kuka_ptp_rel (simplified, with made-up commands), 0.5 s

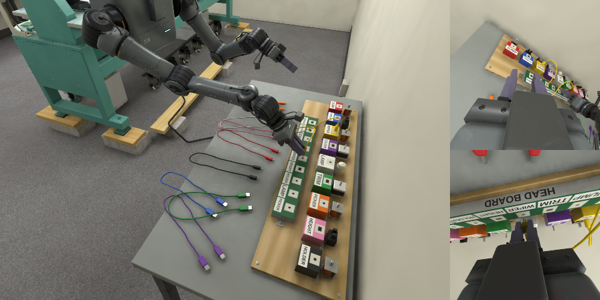R joints 53 -17 16 45 20 -48 146, 826 -137 73, 70 10 -70, -14 99 0, 12. L joints 24 19 -19 112 -4 -69 60, 655 198 199, 89 0 -45, 22 -88 43, 33. Torso joints 387. Base. Camera 929 -867 734, -36 62 -69, 87 50 0

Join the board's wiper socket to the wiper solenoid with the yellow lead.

R: PTP_REL {A1 -0.44, A2 0.09, A3 0.82, A4 -1.32, A5 -0.85, A6 1.76, A7 0.07}
R: GRIP(0.0)
L: PTP_REL {A1 -0.09, A2 0.02, A3 0.02, A4 0.10, A5 0.00, A6 -0.04, A7 0.01}
